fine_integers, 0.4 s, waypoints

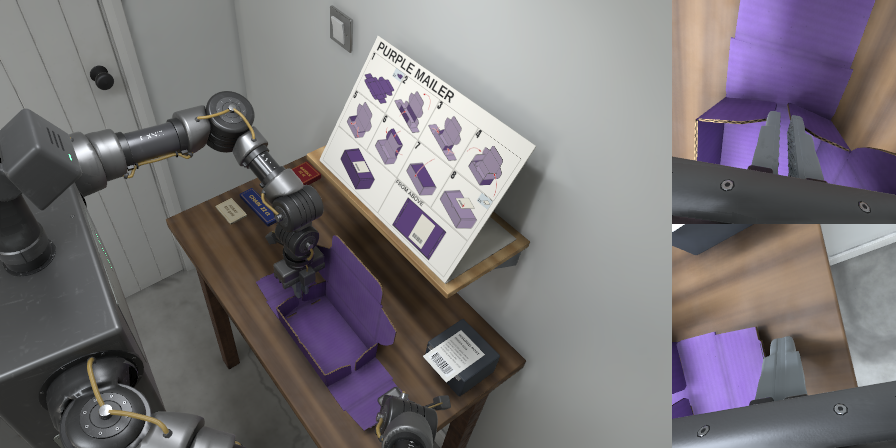R 562 -259 23, 37 28 -89, 8 -96 -27, 0. L 497 114 64, 0 1 -100, 99 11 0, 9. Base. Camera 181 -644 1212, 32 59 -74, 88 -48 0
56199,-25877,2302,-28006,-440,-5507,0,49737,11375,6397,-20948,-23355,-62,949,0,0,0

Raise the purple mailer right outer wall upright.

56291,-24757,2102,-28331,-544,-5626,21,49670,10996,6577,-21021,-23321,39,2950,2,0,10
